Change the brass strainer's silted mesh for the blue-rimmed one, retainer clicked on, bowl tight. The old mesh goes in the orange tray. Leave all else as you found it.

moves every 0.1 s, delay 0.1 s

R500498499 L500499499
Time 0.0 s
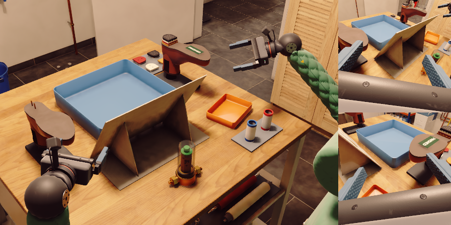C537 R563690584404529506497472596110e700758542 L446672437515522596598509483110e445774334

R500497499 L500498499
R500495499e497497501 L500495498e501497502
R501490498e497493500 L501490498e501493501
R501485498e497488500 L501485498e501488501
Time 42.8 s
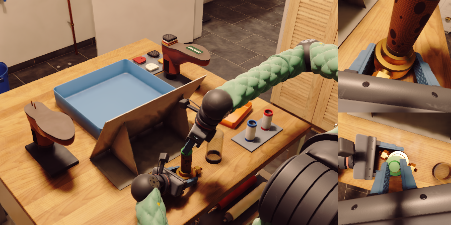C537 R515717482464592515537500593020e629672558 L518747484561542567574500433068e517754329

R500485499
R503484498e499490504
R513494497
R524508496500501500500
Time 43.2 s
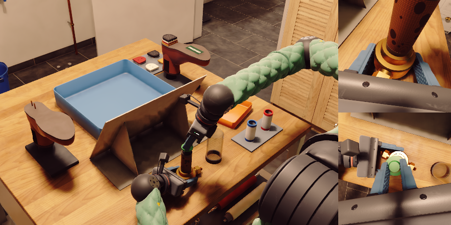C537 R519713482463592515537500593020e629670559 L518747484561542568574500433068e517754329

R531524496500502500500
R534534496500502500500
R535539495500502500500
R535541495e535517494
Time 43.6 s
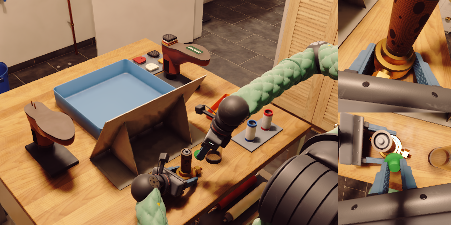C537 R531725481464592516539500592020e642677557 L518747484561542568574500433068e517754329

R530543495500501500500e531516494
R522542496500501500500e524516493
R512537497e515516493
R504526499e507511494
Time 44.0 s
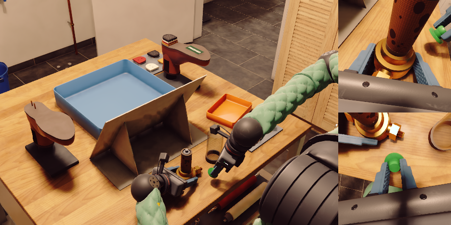C537 R540743479464592516540500591020e653684554 L518747484561542568574500433068e517754329

R501517499e502507496
R500511499e501504498
R501505499
hold
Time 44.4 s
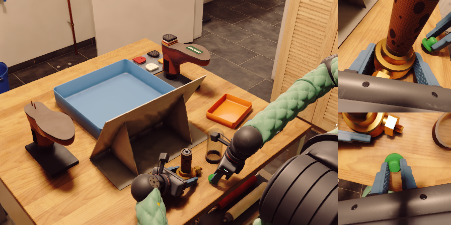C537 R540747479463591517540500591020e654686553 L518747484561542568574500433068e517754329

R502504498
hold
R502504498499500499524
hold
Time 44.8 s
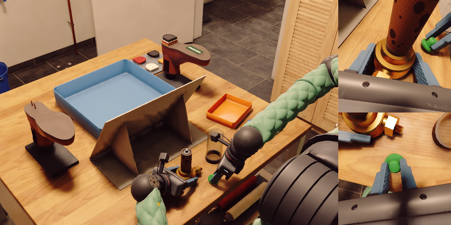C537 R540747480463591516540500591020e654686553 L518747484561542568574500433068e517754329

hold
hold
hold
hold
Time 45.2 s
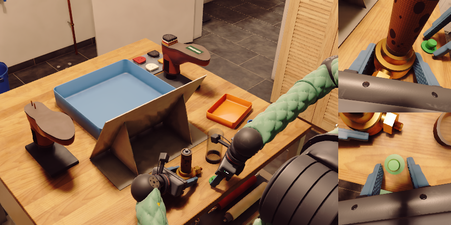C537 R541749479463592516540500591044e654686553 L518747484561542568574500433068e517754329

R500497499
R500491499
R500482499
R500468499
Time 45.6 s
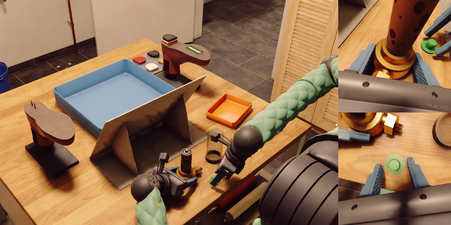C537 R540745479463592516540500591044e654685554 L518747484561542568574500433068e517754329

R498456499e489481508
R492450500e483477510
R485448501501500500514e475476510
R475455502500499499500
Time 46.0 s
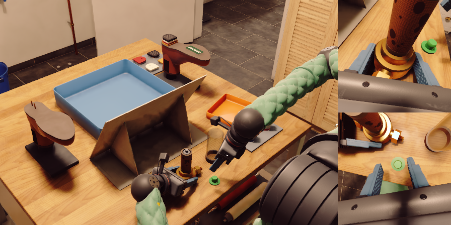C537 R536724480463592516540500592048e648677557 L518747484561542567574500433068e517754329

R465461503500498499500
R458470504500498500500
R457478504500498500500
R467487503500498500500e472492499
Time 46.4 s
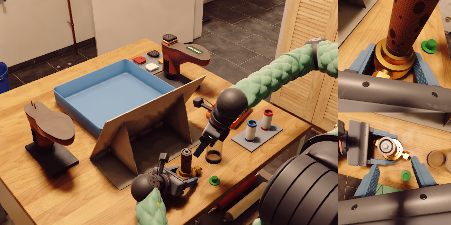C537 R521713482464592515538500593058e632671559 L518747484561542567574500433068e517754329

R478492502e483494500
R490497501
hold
hold
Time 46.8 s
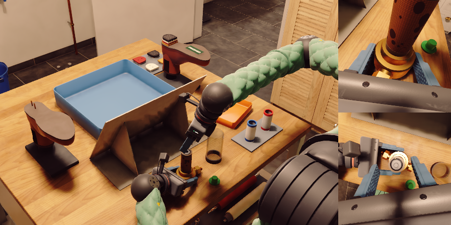C537 R515712483464592514537500593058e628669559 L518747484561542567574500433068e517754329

hold
R500500499
R500503498
R500508498
R501513499
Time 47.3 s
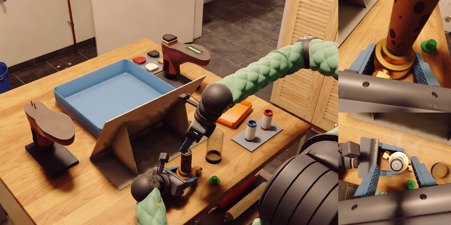C537 R515714482463592514537500593058e628670558 L518747484561542568574500433068e517754329

R501517499
R501520499
R501519499
R501515499
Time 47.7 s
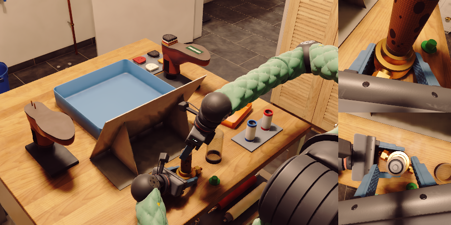C537 R515721482463592514537500593058e629675557 L518747484561542568574500433068e517754329

R501510499
R500505499
hold
hold
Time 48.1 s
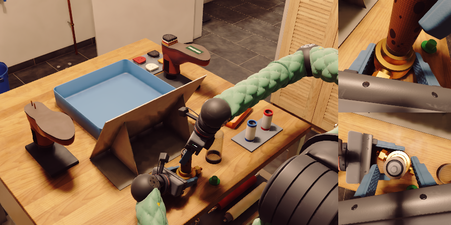C537 R515725482463592514537500593058e630677556 L518747484561542568574500433068e517754329

R501499499501500500460
R501499499501500500460
R500499499500500500460
R500498499500500500460
R500498499500500500490e500497502
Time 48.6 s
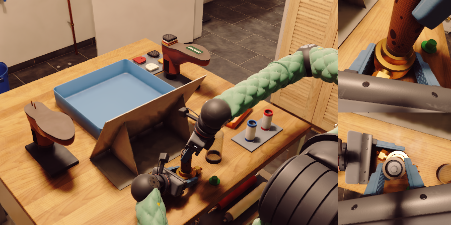C537 R515725482464592515537500593035e630677556 L518747484561542568574500433068e517754329

R500498499500500500490
R500497499500500500490
R501491498
R501480498
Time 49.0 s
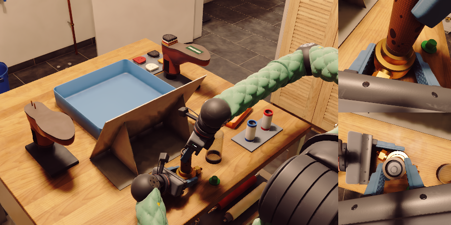C537 R515723482464592515537500593035e629675557 L518747484561542567574500433068e517754329

R500464499
R500451499e492475508
R502445501e493470509
R505446506e499469509
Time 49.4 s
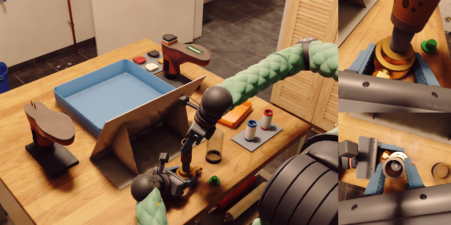C537 R515706483463592515537500593035e626666560 L518747484561542568574500433068e517754329

R513464523500504500500
R522484541500508500500
R528499551500509500500 L501500500
R529503552500509500500e557492504
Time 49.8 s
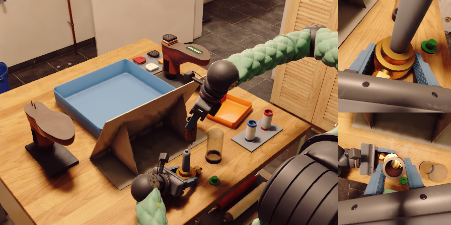C537 R521696494465592517544500590035e641659563 L518747484561542568574500433068e517754329

R528504551500510500500e555491502
R527504551500510500500e553491499
R527503551501509500500e551492497
R527503550501509500500e548491496
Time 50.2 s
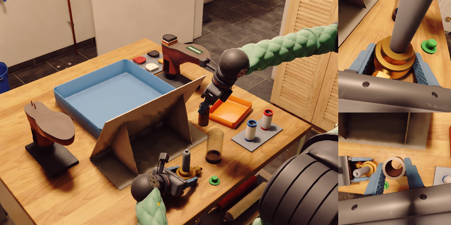C537 R533698517467592522555500583035e665655563 L518747484561542567574500433068e517754329

R527503549500509500500e544491494
R527503551500510500500e542491493
R528503551501510500500e539491492
R528503550501509500500e535493491
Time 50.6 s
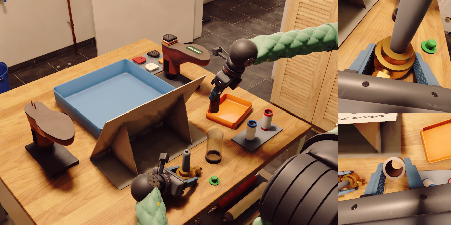C537 R545700538470592526566500575035e684651560 L518747484561542567574500433068e517754329

R528502550501509500500e533492491
R527504549500509500500e528493491
R526511548500510500500e523495492
R524520544500511500500
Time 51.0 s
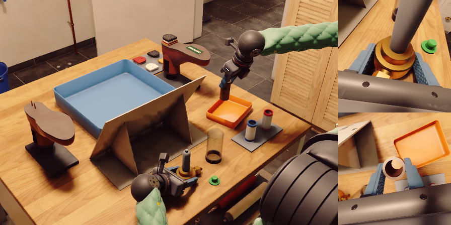C537 R557703560474592530575500566035e697647555 L518747484561542567574500433068e517754329

R519532534501512500500
R512540522501511500500
R506537510501508500500
R502524502501505500500
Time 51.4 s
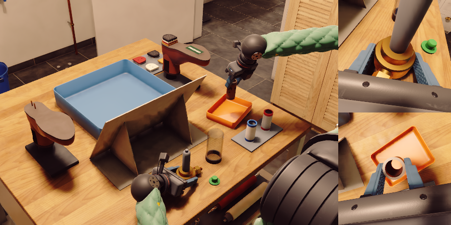C537 R564717573479592534585500553035e700651554 L518747484561542567574500433068e517754329

R501511499
hold
hold
hold
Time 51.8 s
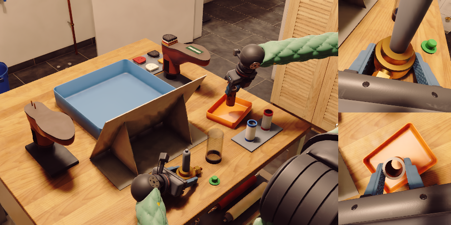C537 R564722573480592535586500550035e700652553 L518747484561542567574500433068e517754329

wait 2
R499497498
hold
R499498498
hold
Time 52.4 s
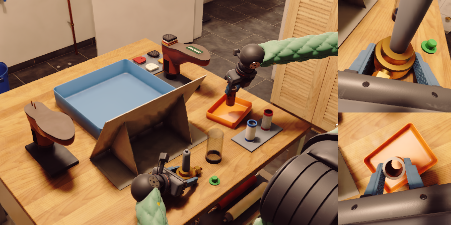C537 R564722573480592535586500550035e699652554 L518747484561542567574500433068e517754329

hold
R500500499
R500502499
R500507499
R500512499
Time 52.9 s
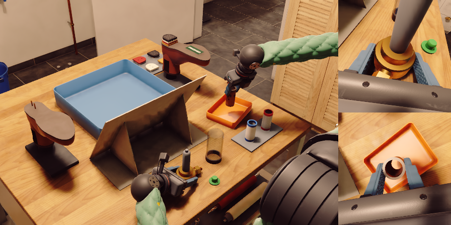C537 R564723573480592535586500550035e699653554 L518747484561542567574500433068e517754329

R500517499e495505501
R501519499
R501518499
R500515499
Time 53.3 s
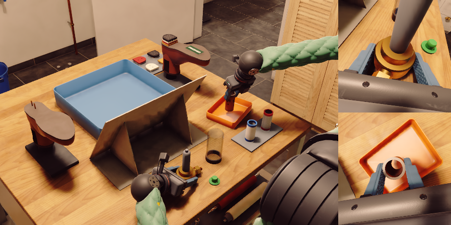C537 R564731573480592535586500550035e698655553 L518747484561542567574500433068e517754329

R499509499
R500505498500500500523
hold
hold
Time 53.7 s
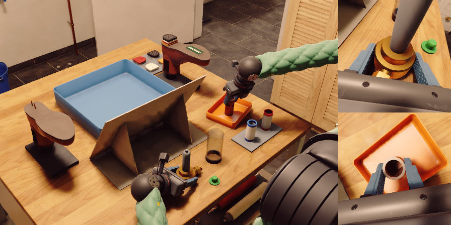C537 R564735573480592535587500550036e698657553 L518747484561542567574500433068e517754329

hold
R500497499
R500490499
R500481498
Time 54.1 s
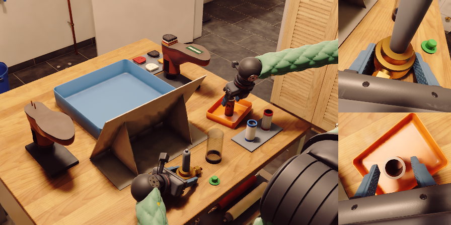C537 R564734573480592535586500550058e698656553 L518747484561542567574500433068e517754329

R502469492
R506463484499499500500
R512472469e511488498
R518487455499498500500e513493495
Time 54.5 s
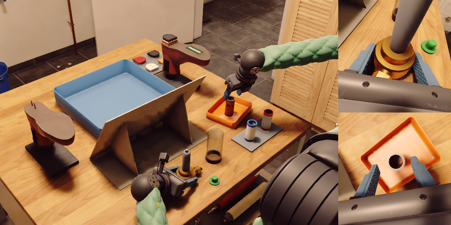C537 R566723569480592534586500551058e702651553 L518747484561542567574500433068e517754329

R520496448500498499500e513497495
R521498448500498499500
R520499447499498499500
R519499451499498499500
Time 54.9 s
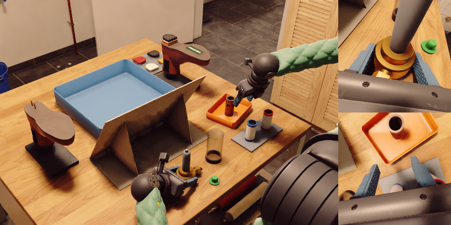C537 R574721548479592533585500553058e708650550 L518747484561542567574500433068e517754329

R514498462
R510499474499499500500
R504499488
hold
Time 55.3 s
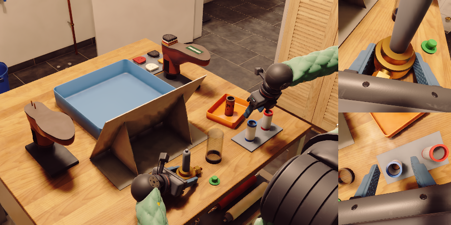C537 R579721534479592532584500555058e711651548 L518747484561542567574500433068e517754329

hold
hold
R498503496
R497509494
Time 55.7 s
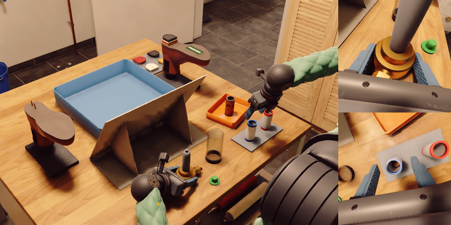C537 R579721534479593532584500555058e710651549 L518747484561542567574500433068e517754329

R497519494
R499527496e492511501
R500524498e494508501
R500516499e496505501
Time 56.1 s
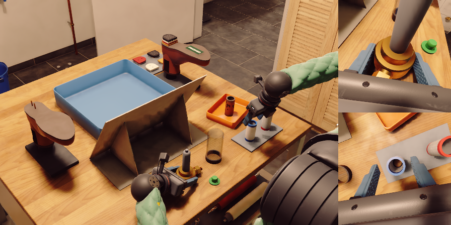C537 R578730533479593532584500555058e708655549 L518747484561542567574500433068e517754329

R500508499
R500502499
hold
R500499499500500500460
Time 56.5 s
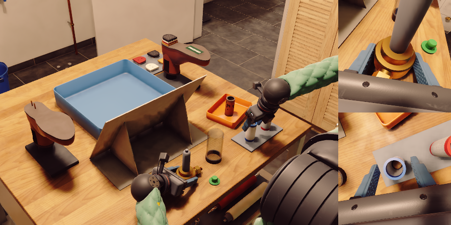C537 R578734533479593532584500555058e708656549 L518747484561542567574500433068e517754329

R500499499500500500460
R500499499500500500460
R500498499501500500460
R500498499501500500490
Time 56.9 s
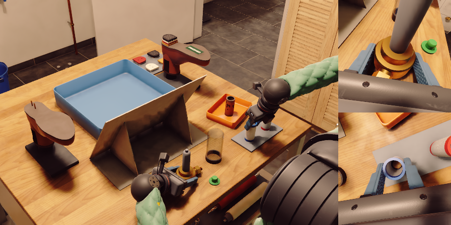C537 R578734533479592532584500555035e708656549 L518747484561542567574500433068e517754329

R500499498500500500490
R500498498500500500490
R500491499
R500481499
R500467499
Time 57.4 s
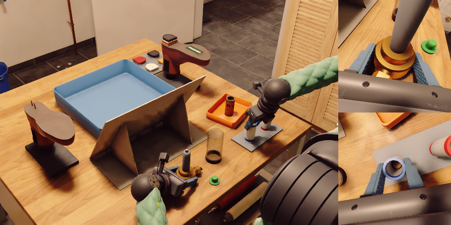C537 R578731533479592532584500555035e708655549 L518747484561542567574500433068e517754329

R499455498
R497448496
R492446492e491486508
R483450486500497499500
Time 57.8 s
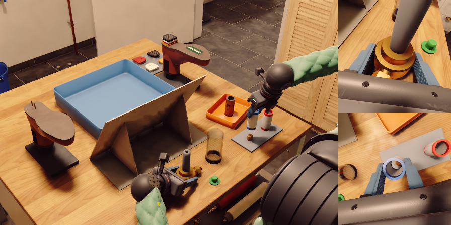C537 R577714532479592532584500555035e708649550 L518747484561542567574500433068e517754329

R474459479500494499500
R466471472500490500500
R461482467500488500500
R458491465500487500500e443513516
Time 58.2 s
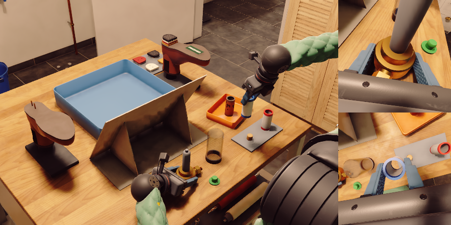C537 R566699523476592530577500564035e691651557 L518747484561542567574500433068e517754329

R456496463500487500500e440513515
R457498464500488500500e439514511
R458499464500489500500e440516508
R457499464500489501500e440514505
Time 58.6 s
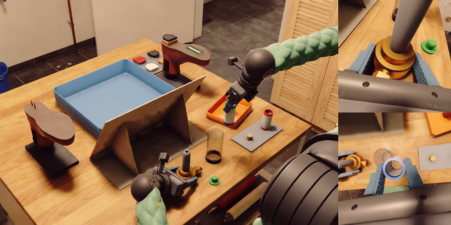C537 R548697509472593525565499576035e665657562 L518747484561542567574500433068e517754329

R457499463500488501500e439513501
R458498464500488500500e441510499
R458498464500488500500e442508497
R458499465500488500500e443508494
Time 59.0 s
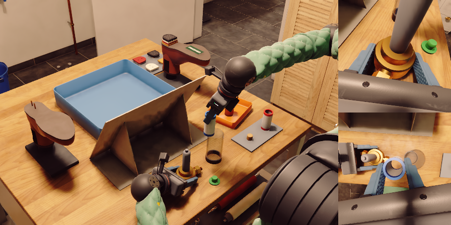C537 R529697494468593519551500586035e639661562 L518747484561542567574500433068e517754329

R462500468500490500500e450507493
R473504477500492501500e467506494
R487507487500494501500
R497506495
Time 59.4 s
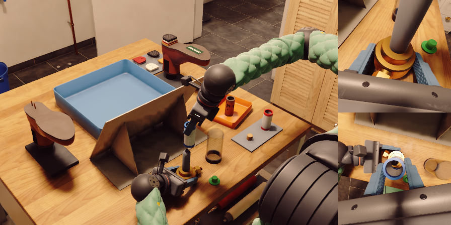C537 R515699483465593515539499592035e625663560 L518747484561542567574500433068e517754329

R500501498
hold
hold
hold
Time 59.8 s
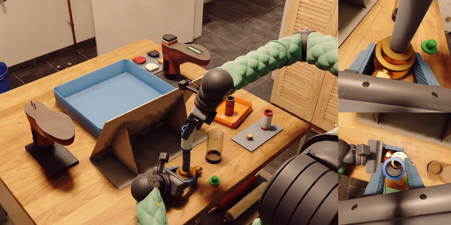C537 R515700482465592514537500593035e624663560 L518747484561542567574500433068e517754329

hold
R501499500
hold
R501499499
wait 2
R501503499
